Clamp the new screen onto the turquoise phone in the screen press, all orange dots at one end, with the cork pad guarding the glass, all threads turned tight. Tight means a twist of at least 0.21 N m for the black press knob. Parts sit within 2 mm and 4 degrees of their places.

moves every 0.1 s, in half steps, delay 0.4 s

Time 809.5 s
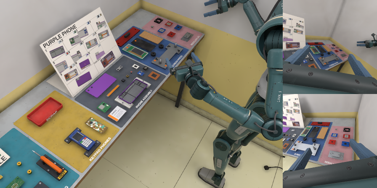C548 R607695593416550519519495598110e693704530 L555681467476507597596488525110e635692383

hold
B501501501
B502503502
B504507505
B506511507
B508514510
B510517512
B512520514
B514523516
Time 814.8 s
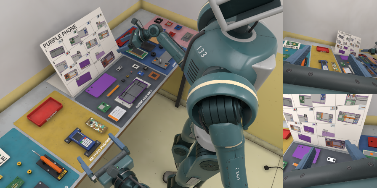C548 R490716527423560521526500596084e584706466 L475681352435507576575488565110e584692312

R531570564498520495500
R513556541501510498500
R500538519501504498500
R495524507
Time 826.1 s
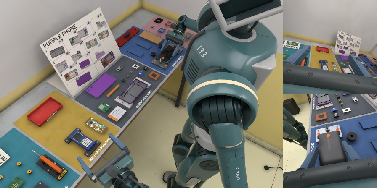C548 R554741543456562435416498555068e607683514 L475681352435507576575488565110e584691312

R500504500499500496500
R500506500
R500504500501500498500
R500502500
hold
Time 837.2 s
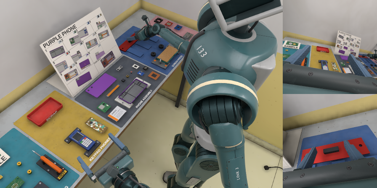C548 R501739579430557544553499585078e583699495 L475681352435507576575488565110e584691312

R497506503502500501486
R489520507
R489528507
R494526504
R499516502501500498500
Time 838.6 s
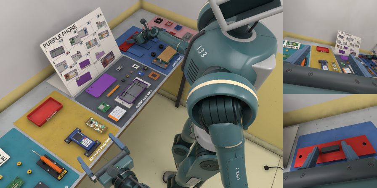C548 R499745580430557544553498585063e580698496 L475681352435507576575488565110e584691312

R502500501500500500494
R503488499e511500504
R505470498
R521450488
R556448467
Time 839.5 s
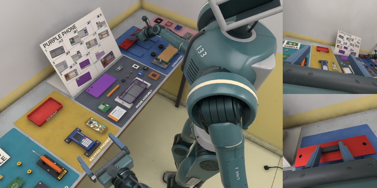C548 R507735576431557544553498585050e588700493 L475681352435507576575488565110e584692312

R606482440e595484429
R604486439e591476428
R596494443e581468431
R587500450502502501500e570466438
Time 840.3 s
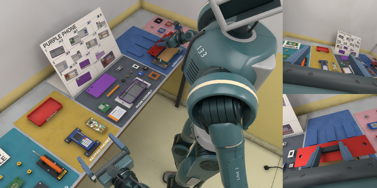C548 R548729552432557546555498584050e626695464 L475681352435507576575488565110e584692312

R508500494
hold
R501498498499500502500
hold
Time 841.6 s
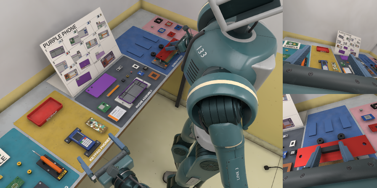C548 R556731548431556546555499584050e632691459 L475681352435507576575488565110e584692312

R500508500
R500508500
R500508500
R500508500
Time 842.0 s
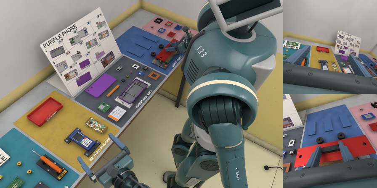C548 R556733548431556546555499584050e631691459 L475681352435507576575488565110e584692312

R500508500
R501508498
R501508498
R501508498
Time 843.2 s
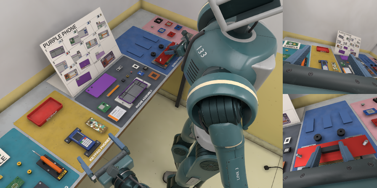C548 R556738548431556546555498584050e630692459 L475681352435507576575488565110e584692312

hold
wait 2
R501490498497492497500
R498472495494474492500
R493464491493450483500
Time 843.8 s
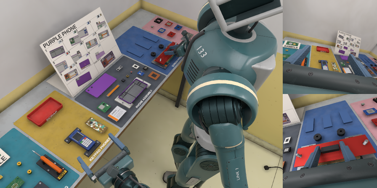C548 R556739548431556546555498584062e630692459 L475681352435507576575488565110e584692312

R484468486492424474500
R478480484494410468500
R474490484499404466500
R474498489505404468500
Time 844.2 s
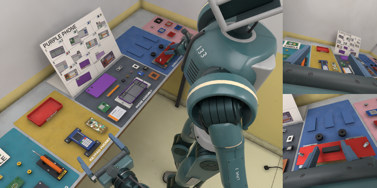C548 R555734547428562530537498593062e636687469 L475681352435507576575488565110e584692312

R475504493513402469500
R478508497519404471500
R477506500524404474500
R475506504529404478500
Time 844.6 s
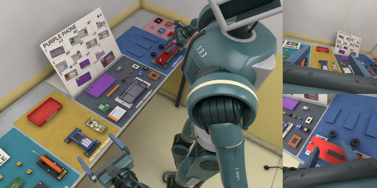C548 R550731544439578486476498597062e633676502 L475681352435507576575488565110e584692312

R476508509531404483500
R475510510533406490500
R473512512535404497500
R471518511533408503500
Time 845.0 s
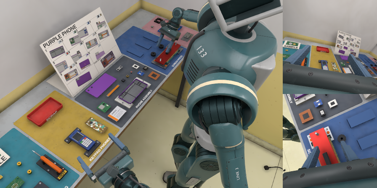C548 R544732543476591467417498555062e617665523 L475681352435507576575488565110e584692312

R473524510527418507500
R480526508521436507500
R490524503514460507500
R496522501507478505500
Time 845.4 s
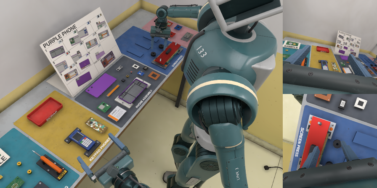C548 R539735546501599485401499485062e605660531 L475681352435507576575488565110e584692312

R498516499503488503500
R498510499
R500504500
hold
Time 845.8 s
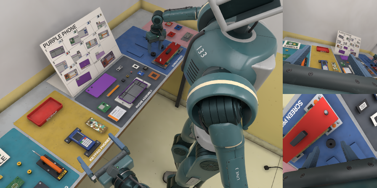C548 R535740547500600499416499446062e604661531 L475681352435507576575488565110e584692312

hold
hold
R497510501501502498481
R495522502
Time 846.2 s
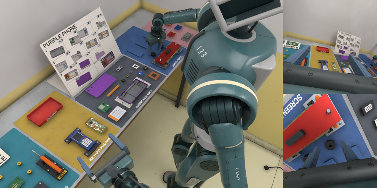C548 R535742547499600500418499443062e604662530 L475681352435507576575488565110e584692312

R496522501
R497516501
R500510500
hold
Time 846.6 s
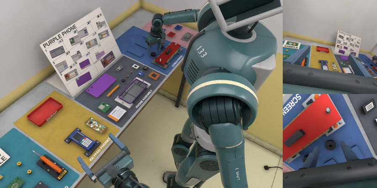C548 R534745548500600500417500444047e603664530 L475681352435507576575488565110e584692312

hold
hold
R500500500503500499477
hold
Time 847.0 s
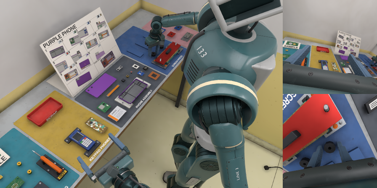C548 R534747548500600500417500444043e602665529 L475681352435507576575488565110e584692312

R500500500500500500500
hold
hold
hold
R500482500
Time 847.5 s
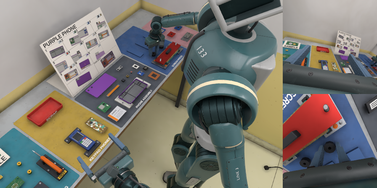C548 R534747548500600501417501444029e602666529 L475681352435507576575488565110e584692312

R502452501
R505436491500484500500
R513436475500454500500e519426526
R515452469498424499500e513424524
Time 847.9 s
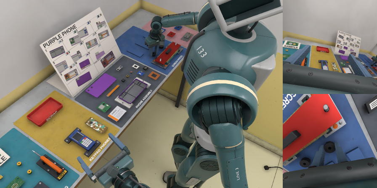C548 R534745548500600501417501444029e602665529 L475681352435507576575488565110e584692312

R511476474498404499500
R509492480500394500500
R508496484500392500500
R507498486500392500500
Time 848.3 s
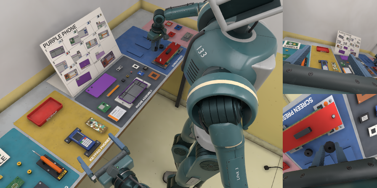C548 R536733544500600501439501421029e606650534 L475681352435507576575488565110e584691312

R507500486500392500500
R507500486500392500500
R508500484500392500500
R507498486500390500500
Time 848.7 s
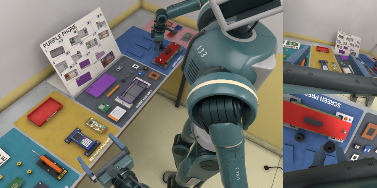C548 R538731539499600501526501403029e605642537 L475681352435507576575488565110e584691312

R507498486500392500500
R507500486500392500500
R507500486499390502500
R505498485499390502500e520518492
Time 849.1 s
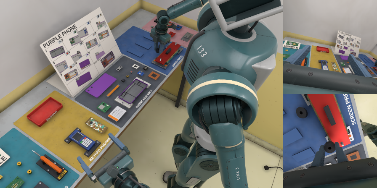C548 R539731536499600501583501444029e604638537 L475681352435507576575488565110e584691312

R508500484499392502500
R506500483499390502500e513514494
R507500486502392501500e510510495
R507500486500396500500e504498499
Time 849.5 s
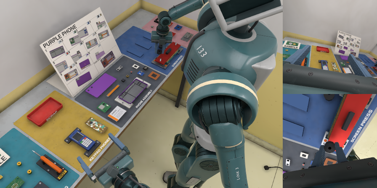C548 R541731533499600500597501523029e607639536 L475681352435507576575488565110e584691312

R508502484499402502500e497492501
R507506487499418502500
R505506491500446500500
R502506494500468500500e496502501
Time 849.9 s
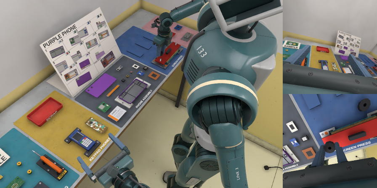C548 R543731530499600499550501586029e609641536 L475681352435507576575488565110e584691312

R501506498500480500500e503512497
R500504500500490500500
hold
hold
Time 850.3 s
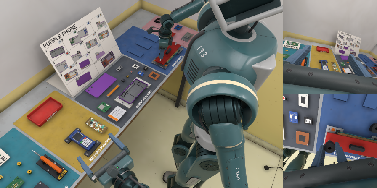C548 R544732527499600499505501600029e608639536 L475681352435507576575488565110e584692312

hold
R498502499
R498506499503500499500
R497506501
R499504502502500501500
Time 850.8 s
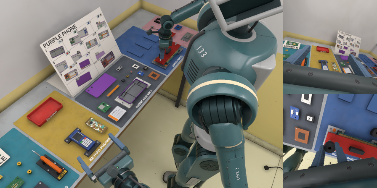C548 R544733527499600499503501600029e609640536 L475681352435507576575488565110e584691312

R500502500
hold
hold
hold
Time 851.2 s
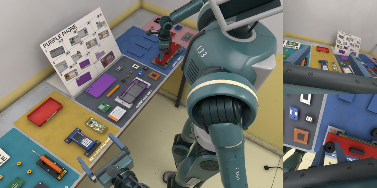C548 R543734528500600500503500600029e606639537 L475681352435507576575488565110e584691312

hold
R500502500
R500504500
R500506500
R500510500
R500510500
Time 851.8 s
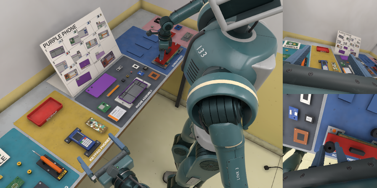C548 R543734527500600500503500600029e606639537 L475681352435507576575488565110e584691312

R500510500e491502501
R500510500e501512498
R498508499e503516497
hold
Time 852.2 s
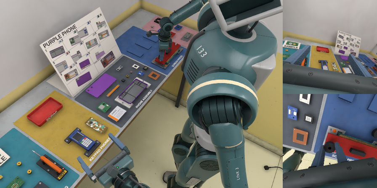C548 R543736527500600500503500600029e604638538 L475681352435507576575488565110e584691312

hold
hold
R500502500500546500500
R500502500500594500500
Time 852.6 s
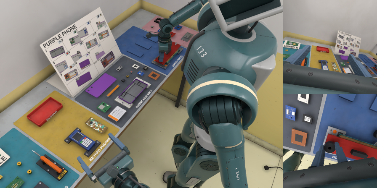C548 R543737527500600500503500600029e604639537 L475681352435507576575488565110e584692312

R500502500501614498500e524542485
R499502502501614498500
R499502502501616498500
R499502502501616498500e528550476
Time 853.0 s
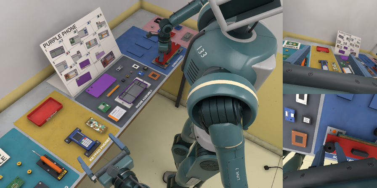C548 R543737527500600500526500597029e605641537 L475681352435507576575488565110e584692312

R499502502501616498500
R499502502501616498500
R499502502501616498500
R499500502501616498500e516554467
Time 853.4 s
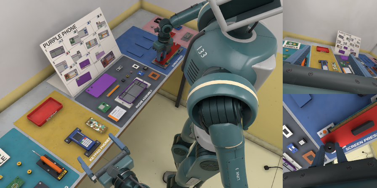C548 R543737527500600500594500534029e611651532 L475681352435507576575488565110e584692312

R499500502501616498500
R499500502499616497500
R499500502499612497500
R499500502499614497500
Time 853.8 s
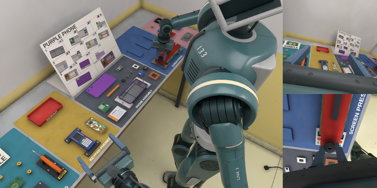C548 R543738527500600500587500451029e616662526 L475681352435507576575488565110e584692312

R499500502498616499500e498558451
R499500502498614499500
R499500502498612499500
R497500501500614500500
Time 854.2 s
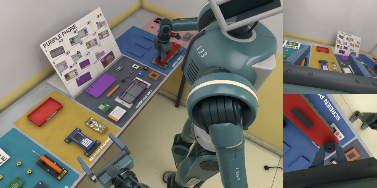C548 R543738527500600500519500402029e617673518 L475681352435507576575488565110e584692312

R497500501500616500500
R497500501500614500500
R497500501500614500500
R497500501499614502500
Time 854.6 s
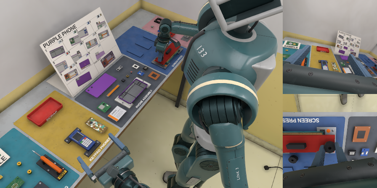C548 R543738527500600500438500422029e615685507 L475681352435507576575488565110e584691312

R497500501499612502500
R496500501500612500500
R496498501499614502500
R495498502499614502500
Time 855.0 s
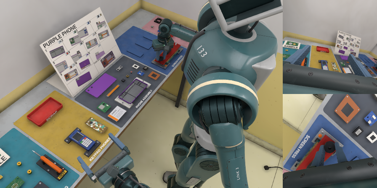C548 R544738527500600500400500497029e610695494 L475681352435507576575488565110e584691312

R495498502499614502500
R495498502499614502500
R495498502499614502500e434512452
R495498502499606502500
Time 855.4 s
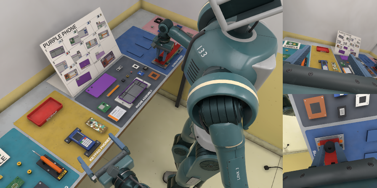C548 R544738527500600500425500566029e599703480 L475681352435507576575488565110e584691312

R494498504499564502500
R494498504499524502500
hold
hold
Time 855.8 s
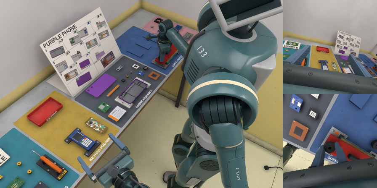C548 R544738527500600500500500600029e585706469 L475681352435507576575488565110e584691312

R500500500500500500500
hold
hold
hold
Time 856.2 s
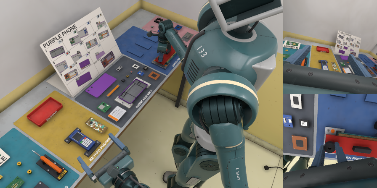C548 R544738527501600500520500598029e583706467 L475681352435507576575488565110e584691312

R499500502500498500514
hold
R500500500500500500500
hold
R500500500500496500500
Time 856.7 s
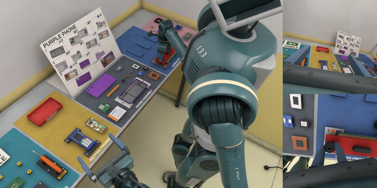C548 R544738527501600500520500598029e583706467 L475681352435507576575488565110e584691312

R497500503499458502500
R496498505501412503500
R497498503502388501500e566490555
R498500499500382500500
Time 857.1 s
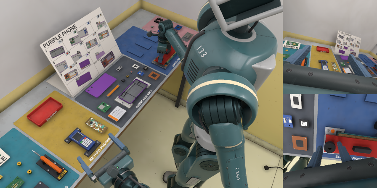C548 R544738527501600500519500598043e583706467 L475681352435507576575488565110e584691312

R501500498500380500500
R501500498500382500500
R500500500500382500500
R500500500500382500500e551462567
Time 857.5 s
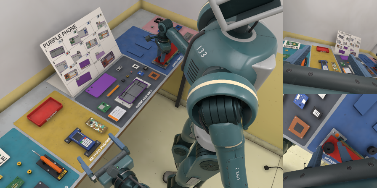C548 R543738528500600501446499584043e596704478 L475681352435507576575488565110e584691312

R500500500499382502500
R500500500497384501500
R500500500500382500500
R500500500500380500500
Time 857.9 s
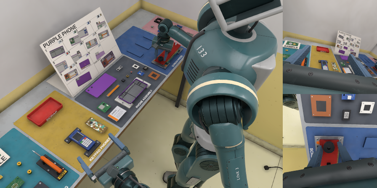C548 R543738527500600501400500509043e608697491 L475681352435507576575488565110e584691312

R503500499500382500500
R502500501500382500500
R500500500499382502500
R500500500499382502500
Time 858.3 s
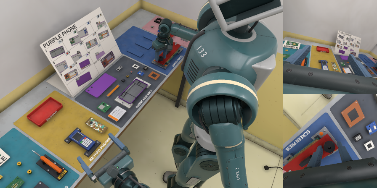C548 R543738527500600500439500421043e615687505 L475681352435507576575488565110e584691312

R500500500500382500500
R500500500500382500500
R502500501500382500500
R502500501500382500500e490450535
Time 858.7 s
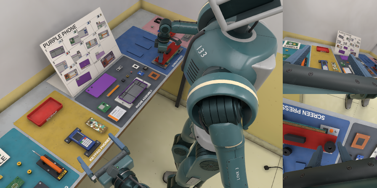C548 R543738527500600500512500401043e617674517 L475681352435507576575488565110e584691312

R500500500500382500500
R500500500500382500500
R500500500498382499500
R500500500497382501500e481454525
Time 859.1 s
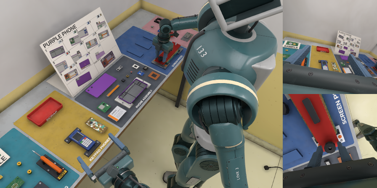C548 R543738527500600500585500448043e615662526 L475681352435507576575488565110e584691312

R500500500499382502500
R500500500500382500500
R500500500500382500500
R500500500499384502500e478464514
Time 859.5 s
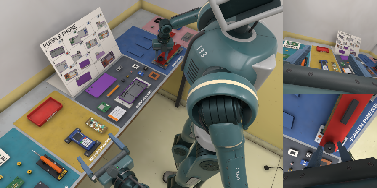C548 R543738527500600500594500534043e611651533 L475681352435507576575488565110e584692312

R501500498497422501500
R500500500500468500500
hold
R500500500
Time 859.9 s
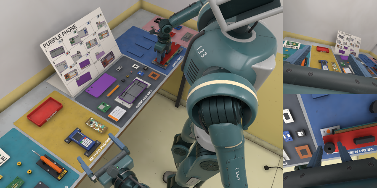C548 R543738527500600501533499594043e605642537 L475681352435507576575488565110e584692312

hold
R500500500500500500477
hold
hold
hold
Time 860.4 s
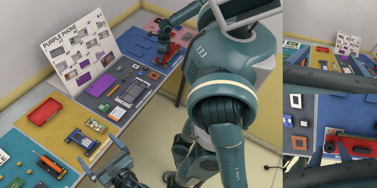C548 R543738527500600501520499598043e605641537 L475681352435507576575488565110e584692312

R500500500500504500500
R500500500500540500500
R500500500500588500500
R500500500500612500500e525540483
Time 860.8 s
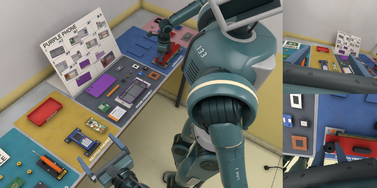C548 R543738527500600501519499598029e605641537 L475681352435507576575488565110e584692312

R500500500500618500500
R500500500500620500500
R500500500501620498500
R500498500501618498500e523550472
